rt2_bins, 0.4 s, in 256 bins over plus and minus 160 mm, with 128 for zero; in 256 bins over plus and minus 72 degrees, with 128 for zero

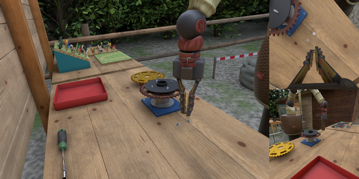R 606 323 102, 0 0 -100, -95 31 0, 7. Base. Camera 711 878 435, 12 -90 -41, -99 -9 -8

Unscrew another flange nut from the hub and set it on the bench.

0 128 128 83 128 128 128 246 128 128 128
